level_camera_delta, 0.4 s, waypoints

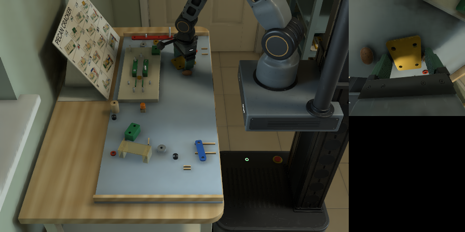R 17 993 1348, -6 99 10, -47 -11 87, 78. Base. Camera 1025, -2 70 72, 100 2 0

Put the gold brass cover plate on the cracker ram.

R500500500499500499460 B500500500
